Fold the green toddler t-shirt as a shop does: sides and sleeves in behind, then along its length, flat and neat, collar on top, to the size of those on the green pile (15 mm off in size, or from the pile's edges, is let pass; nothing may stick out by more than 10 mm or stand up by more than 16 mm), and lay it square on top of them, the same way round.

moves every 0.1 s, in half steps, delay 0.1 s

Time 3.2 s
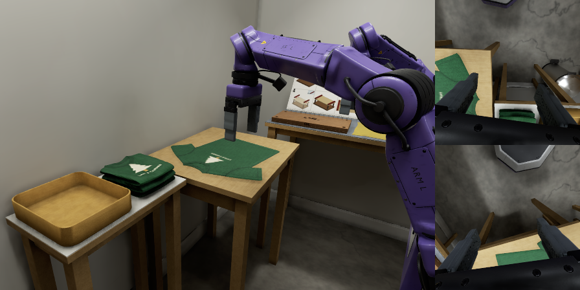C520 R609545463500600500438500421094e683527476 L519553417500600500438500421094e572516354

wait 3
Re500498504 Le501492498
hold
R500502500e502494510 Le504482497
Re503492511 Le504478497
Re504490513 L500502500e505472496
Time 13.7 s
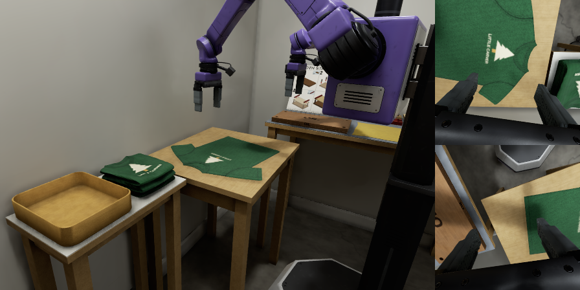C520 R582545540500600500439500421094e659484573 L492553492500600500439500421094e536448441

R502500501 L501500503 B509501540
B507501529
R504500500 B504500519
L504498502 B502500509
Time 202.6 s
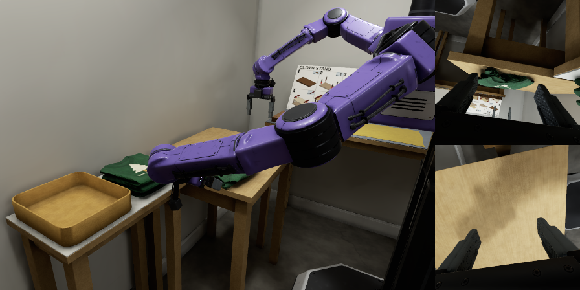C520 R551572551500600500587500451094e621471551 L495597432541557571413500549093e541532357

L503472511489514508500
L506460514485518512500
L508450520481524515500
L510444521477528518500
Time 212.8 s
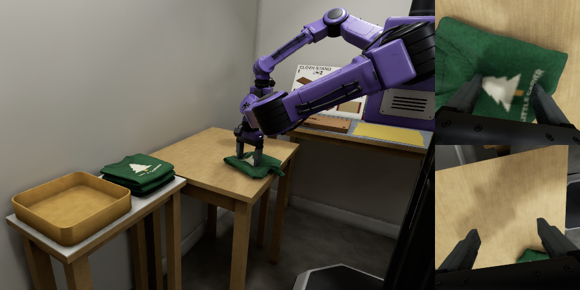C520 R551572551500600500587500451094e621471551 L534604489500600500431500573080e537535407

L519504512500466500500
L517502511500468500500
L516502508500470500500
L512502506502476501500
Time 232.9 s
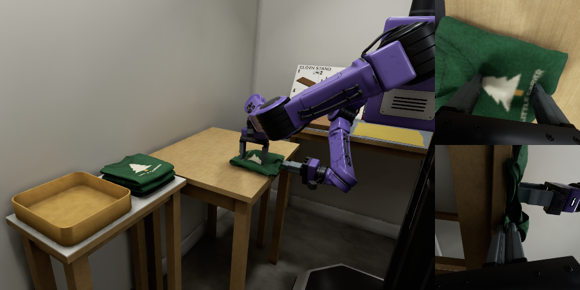C520 R568604489419504558478406475006e634560526 L539604492500600500413500550080e540539409

R502494501535498475500
R501494503535498475500
R499496502535498475500
R499496502535500475500
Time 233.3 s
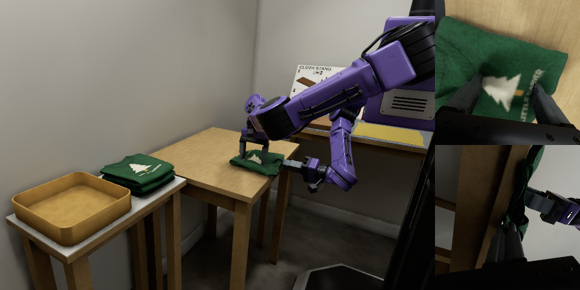C520 R569603489419504558466416458005e636561527 L539604492500600500413500550080e540539409

R501496503537500476500
R501496503537498476506
R501496503535498475500
R501496503535498475506
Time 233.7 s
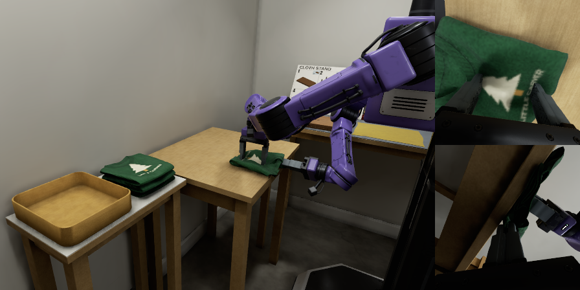C520 R569603489419503558456431443005e638561527 L539604492500600500413500550080e540539409

R501496503535500475500
R503496504535500475500
R503496504535500475500
R504496505535500475500
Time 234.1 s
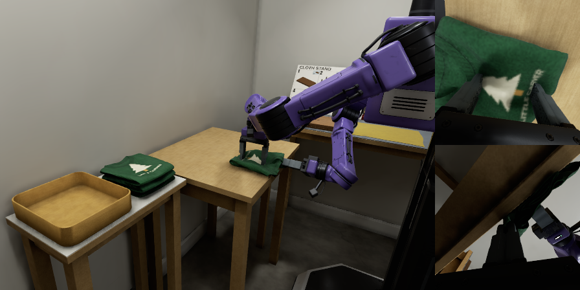C520 R569602489419503559448449431005e639562527 L539604492500600500413500550080e540539409

R504496505535498475500
R503496506535498475500
R503496506535500475500
R503496506535500475500
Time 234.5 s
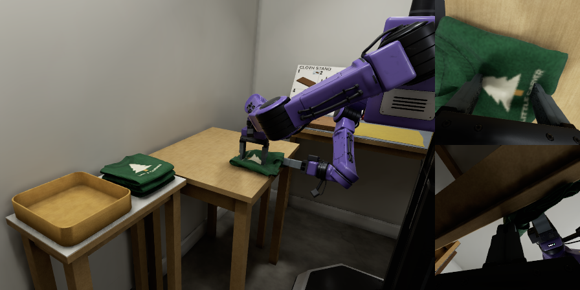C520 R570601490419503559443471423005e641562528 L539604492500600500413500549080e540539409

R503496506535500475500
R503496506535500475500
R503496506533500479500
R503496506530500482500
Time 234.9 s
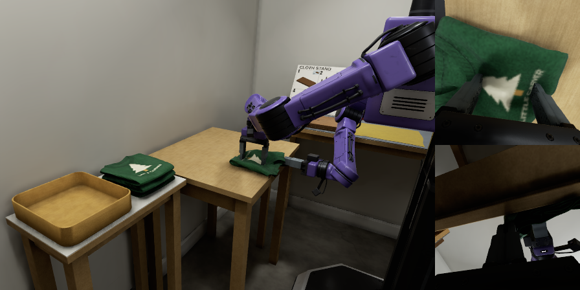C520 R570601491420503559441494420005e643562528 L539604492500600500413500549080e540539409

R504498505524500483500
R503498504518500487500
hold
hold
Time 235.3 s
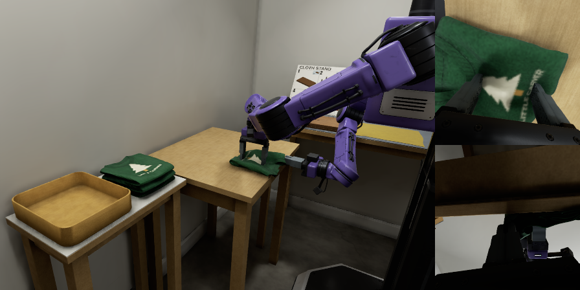C520 R571600492420503560441511420005e645562528 L539604492500600500413500549080e540539409

hold
hold
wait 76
R502500501505498496500
R501500503508496493500
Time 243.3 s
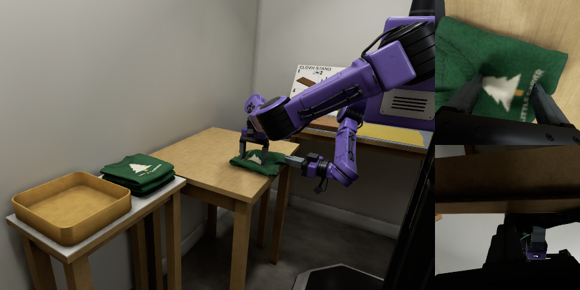C520 R571600492420503560441514420005e645562529 L539604492500600500413500549080e540539409

R503500504514494487500
R503498506518494482500
R505498507524492476500
R505498507527490474500
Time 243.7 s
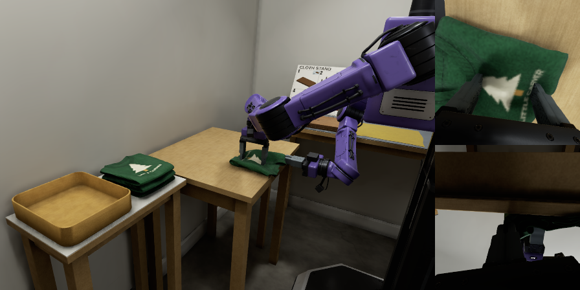C520 R571600493418505558445524420005e645561530 L539604492500600500413500549080e540539409

R506500510529490470500
R506500510529488470500
R506502510531490471500
R506502510531488471500e516488522 L500502500
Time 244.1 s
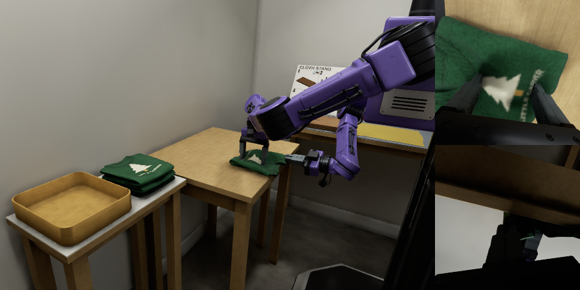C520 R572600494416510554455544422005e647559534 L539604492500600500413500549080e540539409

R506502510533488472500
R506504510533488472500
R506504510532486474500
R506506510533486474500
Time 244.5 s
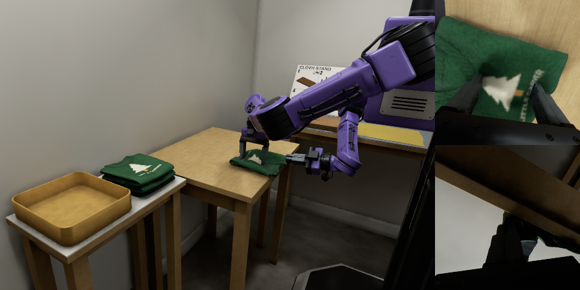C520 R573600495415514550468563429005e649557537 L539604492500600500413500549080e540539409

R506506510533484474500
R508508511532486476500
R509510509530486477500
R507510508528488481500
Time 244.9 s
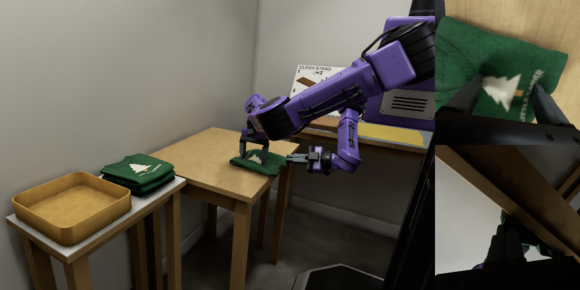C520 R574601497413517546483578439005e650555541 L539604492500600500413500550080e540539409

R505508507523490482500
R504506505518492487500
R503504504
hold
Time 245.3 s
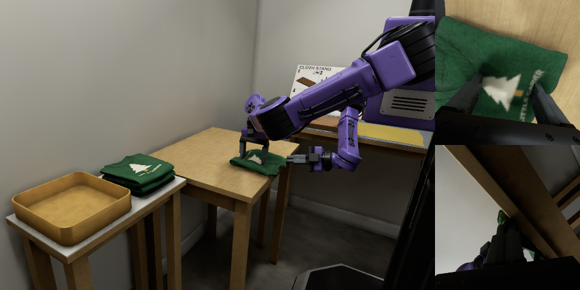C520 R575602498412520544494586449005e651553543 L539604492500600500413500550080e540539409

hold
hold
L500496500
L500488500
L498474499
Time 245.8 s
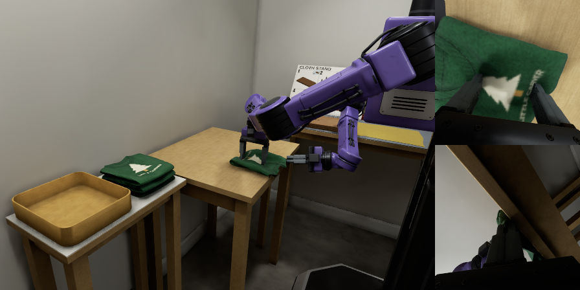C520 R575603498412520543495586450005e651553543 L539604492500600500413500550080e540539409

L498464499
L500452500
L503446499
L506440497
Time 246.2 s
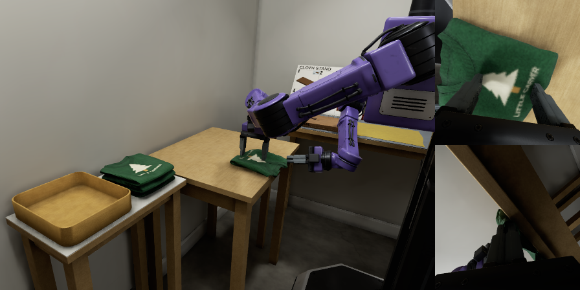C520 R575603498412520543495586450004e651553543 L539598492500600500413500549080e538537408

L510440494
L514440489
L518442487
L523444482
